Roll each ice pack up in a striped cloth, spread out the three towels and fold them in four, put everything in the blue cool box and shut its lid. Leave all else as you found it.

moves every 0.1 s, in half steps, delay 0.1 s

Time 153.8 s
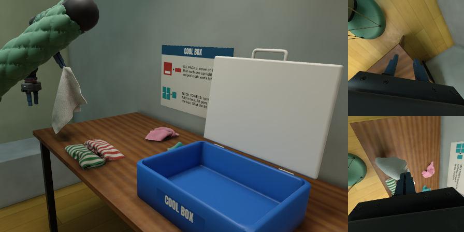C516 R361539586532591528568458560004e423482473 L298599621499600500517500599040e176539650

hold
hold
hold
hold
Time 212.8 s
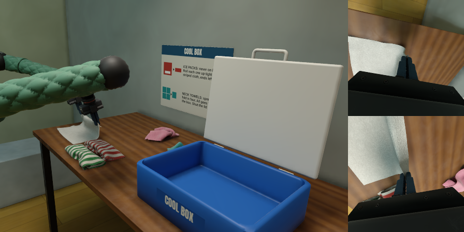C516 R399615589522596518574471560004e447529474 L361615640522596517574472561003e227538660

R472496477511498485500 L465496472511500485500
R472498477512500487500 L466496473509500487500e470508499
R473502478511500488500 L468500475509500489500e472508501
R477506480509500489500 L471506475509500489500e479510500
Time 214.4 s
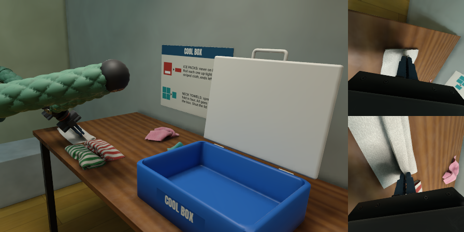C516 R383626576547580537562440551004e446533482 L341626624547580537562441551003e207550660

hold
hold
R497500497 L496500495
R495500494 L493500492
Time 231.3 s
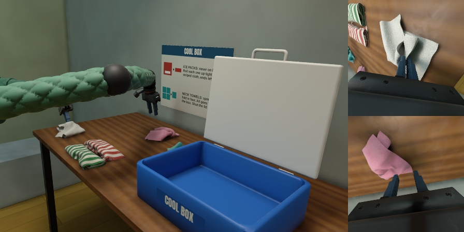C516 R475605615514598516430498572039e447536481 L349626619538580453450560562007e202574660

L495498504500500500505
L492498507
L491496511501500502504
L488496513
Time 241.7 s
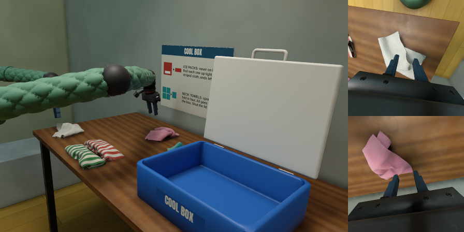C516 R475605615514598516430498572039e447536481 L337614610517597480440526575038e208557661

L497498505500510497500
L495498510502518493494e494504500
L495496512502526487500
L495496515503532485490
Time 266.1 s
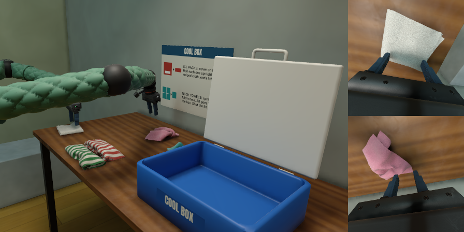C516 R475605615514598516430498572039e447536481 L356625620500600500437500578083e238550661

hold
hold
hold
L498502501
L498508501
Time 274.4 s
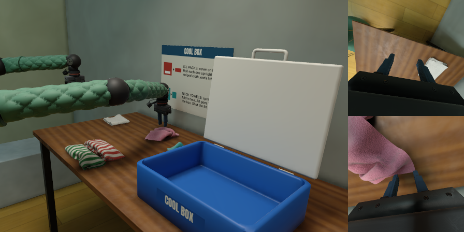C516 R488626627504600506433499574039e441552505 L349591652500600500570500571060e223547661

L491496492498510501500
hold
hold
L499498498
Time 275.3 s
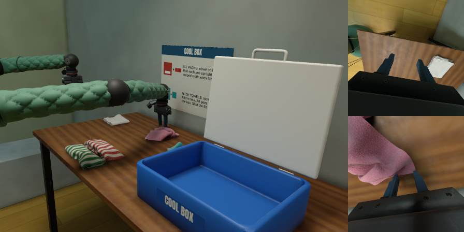C516 R488627627504600506433499574039e441552505 L346590651500600500577500564060e221547661

hold
R499500498
R499504498
R499510498
R500514497
R502516499
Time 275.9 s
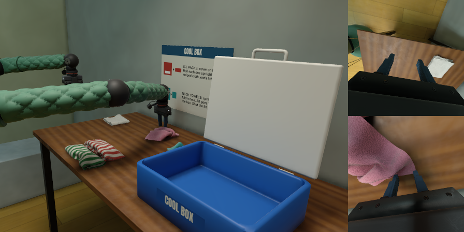C516 R488628627504600506433499574039e441553505 L346590651500600500577500564060e221547661

R500514500499498498500
R498510501
R499508498500500500500
hold
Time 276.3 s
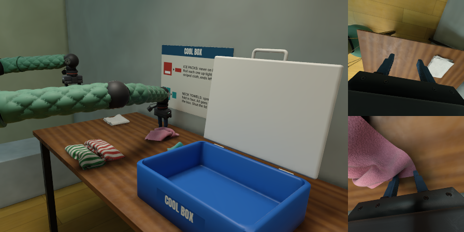C516 R489632627505600505433500574039e441555506 L346590651500600500577500564060e221547661

L499496496
hold
hold
hold
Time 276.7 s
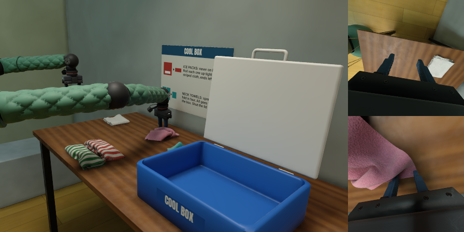C516 R489633627504600505433499574039e441555506 L346590650500600500577500564060e221547661

R499500498
R499504498
R499504498
R499504498
R499504498
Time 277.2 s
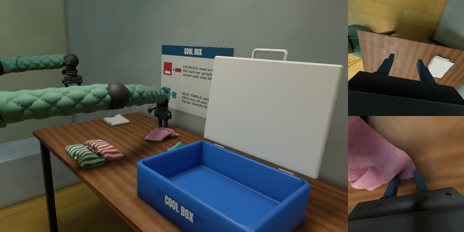C516 R489634627504600505433499574039e441556506 L346590650500600500577500564060e221547661

R499504498
hold
hold
hold
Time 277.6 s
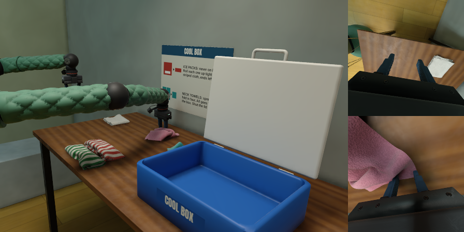C516 R489634627505600505433499574039e441556507 L346590650500600500577500564060e221547661

hold
hold
R500504497500500500494
hold
R500502494503500500493
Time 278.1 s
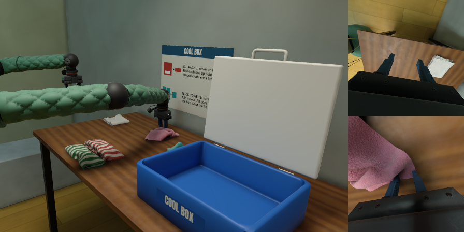C516 R489634627505600504433500574034e441556507 L346590650500600500577500564060e221547661

R502502493
R503504492500500500496
R503504492
R503502492500500500495
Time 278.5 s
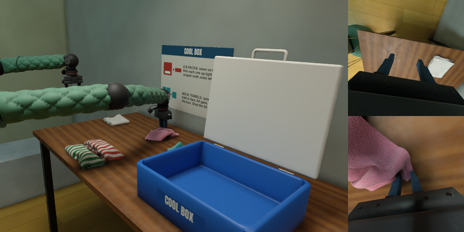C516 R489634627505600505433500574024e441556506 L346590650500600500577500564060e221547661

R505502490
R503504492500500500495
R503504492
R502504493500500500496
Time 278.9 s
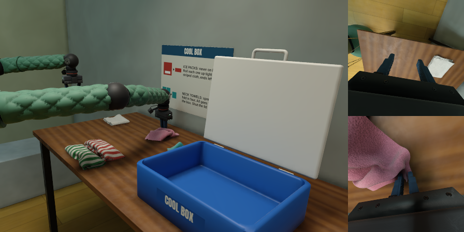C516 R490634626505600505433499574014e441556506 L346590650500600500577500564060e221547661

R503504492
R503504492500500500497
R505504490
R503504492
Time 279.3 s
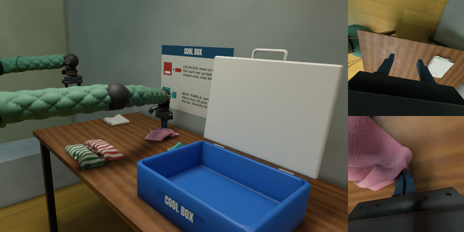C516 R491634625505600505433499574005e442556505 L346590650500600500577500564060e221547661

R503504492
R503504492
R503504492
hold
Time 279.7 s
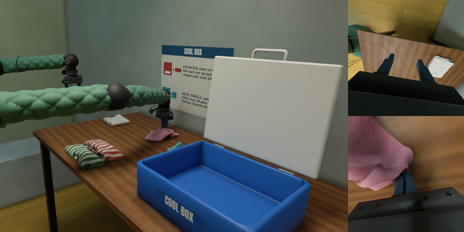C516 R491634625504600505433499574005e442556505 L346590650500600500577500564060e221547661

hold
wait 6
R500494494502502499500
R499484496
R496470495502504499500
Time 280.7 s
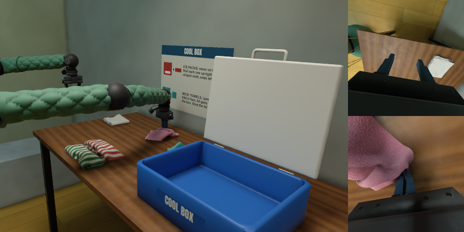C516 R492634624505600506433499575005e442556504 L346590650500600500577500564060e221547661

R492456497503506497500
R489446494504508499500
R486444493504508499500
R483442493504514499500
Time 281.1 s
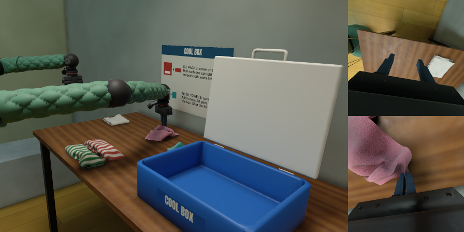C516 R490625624506600507437498578005e443552501 L346590650500600500577500564060e221547661

R483440493507522499500
R479432491509530498500
R475428487509534498500
R469422482510536499500e500462482
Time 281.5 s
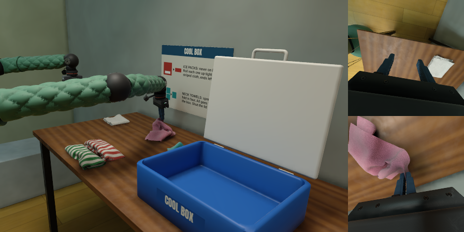C516 R486612622509599511451495587004e445545495 L346590650500600500577500564060e221547661

R467420481510536499500 Le511500501
R465420480511536498500
R462424480510536499500
R462424480510536499500
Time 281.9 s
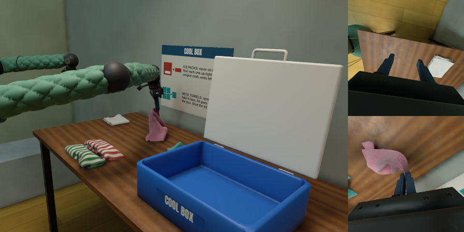C516 R479596619514598516476488596004e445534486 L346590650500600500577500564060e220546661

R463426482510534499500
R460430482510532502500
R457430481510532502500
R456428483510532502500
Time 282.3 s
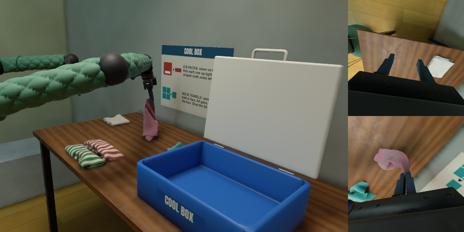C516 R471582615518596519500481598004e445526479 L346590650500600500577500564060e221546661

R452428484510532502500e490470495
R449432484511532504500e489466496
R449434484511532504500
R450436482510532502500
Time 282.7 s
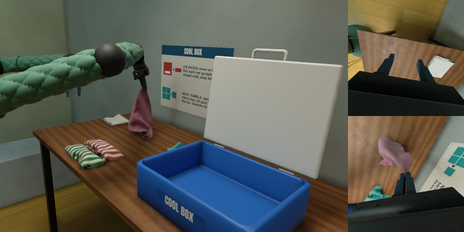C516 R461568612522595522523473594004e444518473 L346590650500600500577500564060e221547661

R450440482510532502500
R450442485511532504500
R452448484510530505500
R452454484510530505500
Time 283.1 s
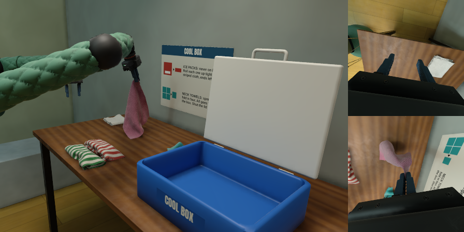C516 R451555609525594524545467583004e442511469 L346590650500600500577500564060e221547661

R452458484510530505500e488476505
R450458485510528505500
R451460487510528505500
R460470490510524505500
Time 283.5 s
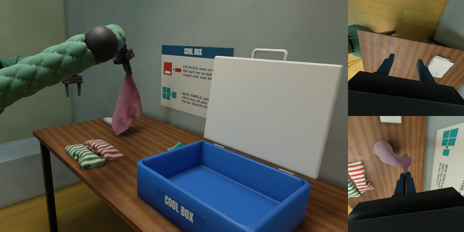C516 R441547606527593525562463569004e439505466 L346590650500600500577500564060e221547661

R472482492505516503500
R485490495503508503500
hold
hold
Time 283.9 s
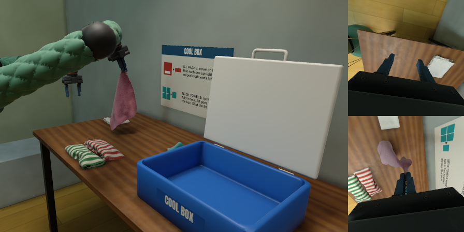C516 R436544605528593525570463561004e438503465 L346590650500600500577500564060e221547661

hold
hold
hold
hold
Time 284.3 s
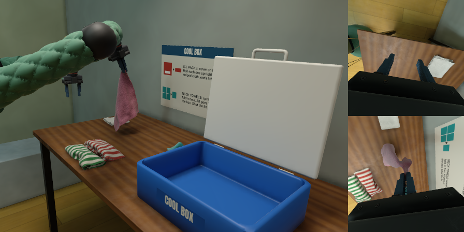C516 R436544605527593525570463561004e438503465 L346590650500600500577500564060e221547661

hold
hold
hold
hold
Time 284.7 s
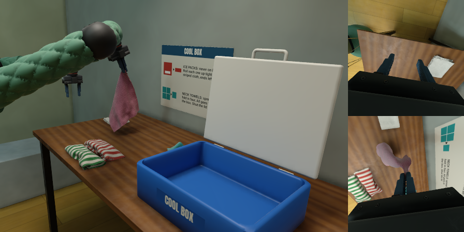C516 R436544605527593525570463561004e438503465 L346590650500600500577500564060e221547661

hold
hold
hold
hold
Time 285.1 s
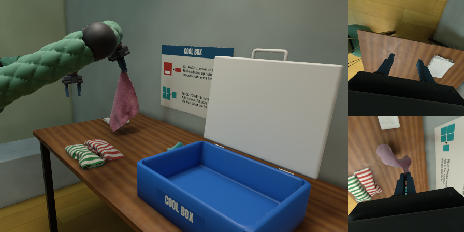C516 R436544605527593525570463561004e438503465 L346590650500600500577500564060e221547661

hold
hold
hold
hold
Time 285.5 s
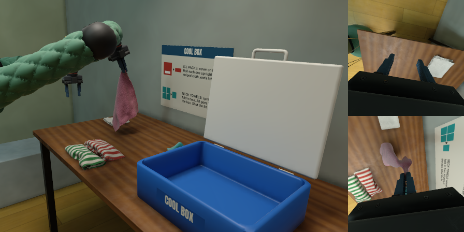C516 R436544605527593525570463561004e438503465 L346590650500600500577500564060e221547661

hold
hold
hold
hold
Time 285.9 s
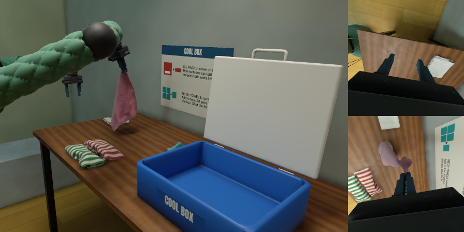C516 R436544605527593525570463561004e438503465 L346590650500600500577500564060e221547661

hold
hold
hold
hold
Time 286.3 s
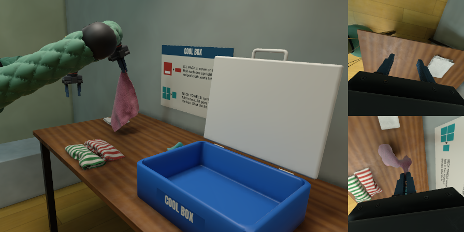C516 R436544605527593525570463561004e438503465 L346590650500600500577500564060e221547661

hold
hold
hold
hold
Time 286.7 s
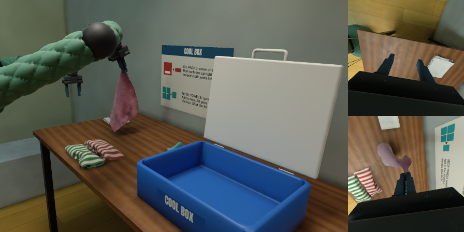C516 R436544605527593525570463561004e438503465 L346590650500600500577500564060e221547661

hold
R493496498502494499500 L503498497497500497500
R489494499502486499500 L508498493495500494500
R482492500500476500500 L513496491492500491500
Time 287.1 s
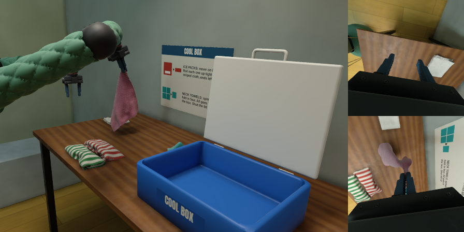C516 R436544605527593526568462563004e438503465 L347590650501600498577500564060e221547661

R476490503500470500500 L515494490488498489500
R474490501500468500500 L518496490485498486500
R474490501500468500500e504510510 L518496490485500486500
R474490501500466500500 L519496489485500486500
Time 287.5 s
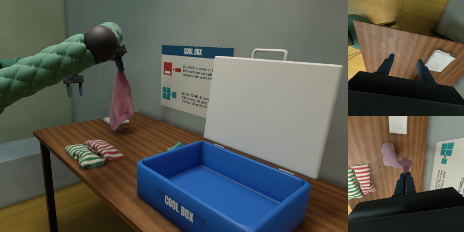C516 R431543605521593531553462576004e440505464 L351590648510599490576499565060e220550661

R474490501500466500500 L519496489487500488500
R476492500500468500500 L519494489487500488500
R476492500500468500500 L519494489485498486500
R476492500500468500500 L519496489485498486500e504520502
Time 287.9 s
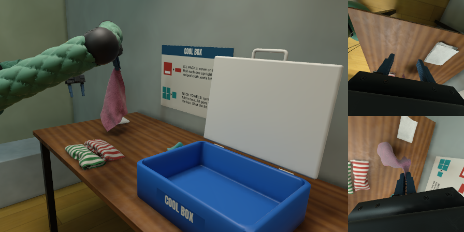C516 R426541606513593535533462586004e440507463 L355589646518596480576499565060e220554662

R476490500500468500500 L519494489485500486500
R476490500500466500500 L519494489485500486500
R477494498500466500500 L519494489487500488500
R479494500500468500500e504516517 L519494489487500488500
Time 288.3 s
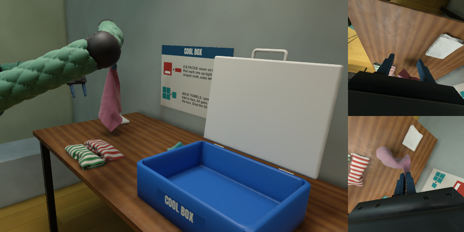C516 R421540606505593537511463592004e442510463 L359589644527591470575499566060e219557662

R477492498500468500500e503514519 L521492487485500486500
R476492500501468502500e504516520 L516494488485500486500
R477492498501466502500 L518490487485500486500
R479494497500466500500 L519492489485500486500
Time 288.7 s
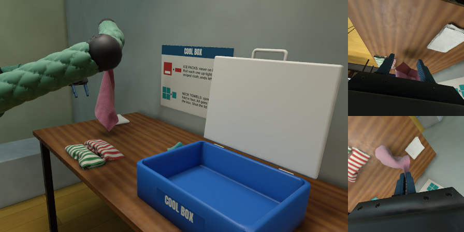C516 R417539607495593538489462592004e443512463 L363588642536585461575498566060e219562662

R479494497500468500500 L521494487487500488500
R477494498498468501500 L519492489487500488500
R479494497498466501500 L519492489485500486500
R479492497500466500500 L519490489485500486500
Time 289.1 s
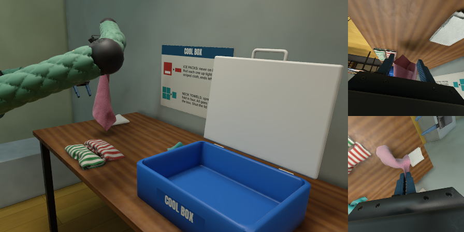C516 R413538607486593535468463587004e444515466 L368587640543577453575498566060e220567662

R480494496500468500500e501512526 L518492487485500486500e513526502
R480494496500468500500 L518490487487500488500
R482494497500468500500 L518490490487500488500
R485494497500474500500 L516492491488500489500
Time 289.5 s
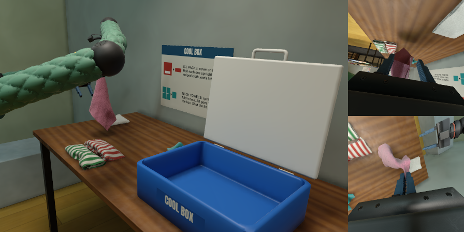C516 R409538606479593531448463577004e444517468 L372585638550567445575498566060e220571662

R489496496500482500500 L510494494491500492500
R495496497500490500500
L502494496
hold
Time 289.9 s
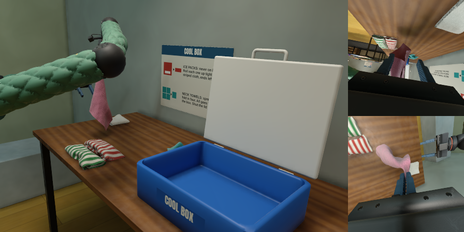C516 R407537606475593528439463570004e444518470 L374585637552562442575499566060e221575662

R497498497
hold
hold
hold
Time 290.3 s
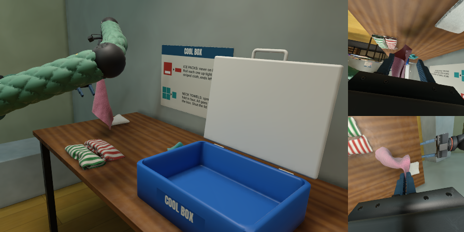C516 R407537606475593528439463570004e444519471 L374585637553562442575498566060e221575662

hold
hold
hold
hold
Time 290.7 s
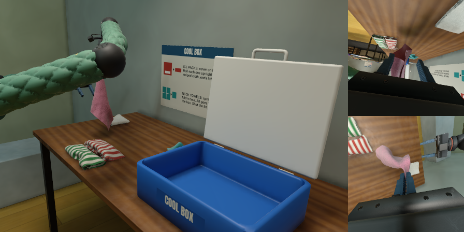C516 R407537606475593528439463570004e444519471 L374585637553562442575498566060e221575662

hold
hold
hold
hold
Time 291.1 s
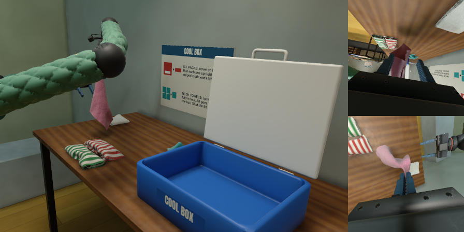C516 R407537606475593528439463570004e444519471 L374585637553562442575498566060e221575662

hold
hold
hold
hold
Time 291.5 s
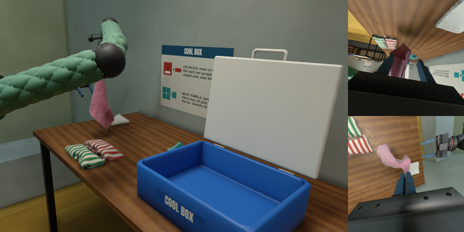C516 R407537606475593528439463570004e444519471 L374585637553562442575498566060e221575662

hold
hold
hold
hold
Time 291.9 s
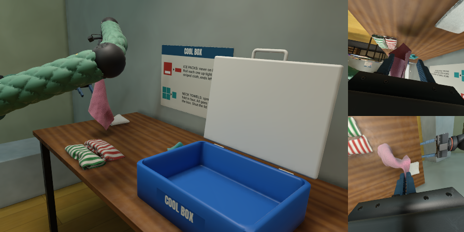C516 R407537606475593528439463570004e444519471 L374585637553562442575498566060e221575662

hold
hold
hold
hold
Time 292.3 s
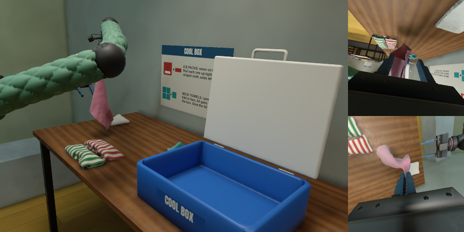C516 R407537606475593528439463570004e444519471 L374585637553562442575498566060e221575662

hold
hold
hold
hold
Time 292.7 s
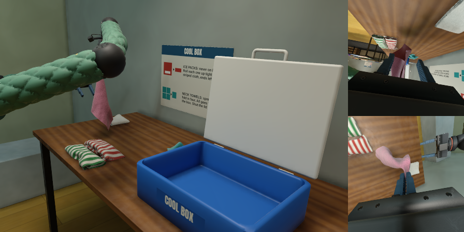C516 R407537606475593528439463570004e444519471 L374585637553562442575498566060e221575662

hold
L505500490499496498500
L514502480499494498496
L522506470496492498500
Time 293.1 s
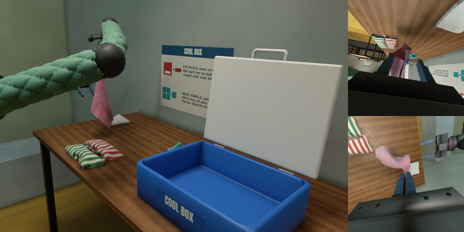C516 R407537606475593528439463570004e444519471 L375585636554561442574498567060e221575662

L529506467495490497494
L531508465495490497500e528510499
L529508469497490497500
L526510472497490497500
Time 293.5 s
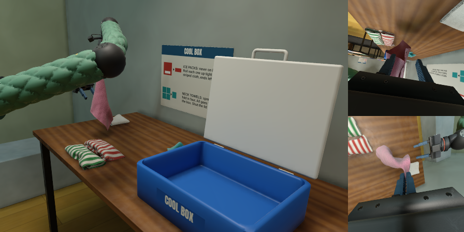C516 R407537606475593528439463570004e444518471 L381587630559558444569500572054e224577662

L523512475499494498496
L522512476
L521512479499498498500
L518514481
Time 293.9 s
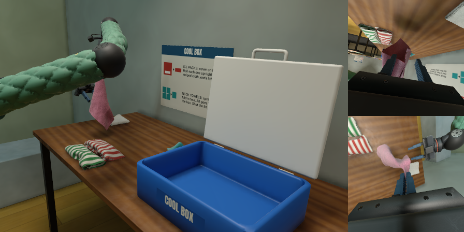C516 R407537606475593528439463570004e444518471 L387590625561557446567500574050e228578661

L515512484500500500496
L514512483e526504499
L514512485e523504499
L511512488e524512497
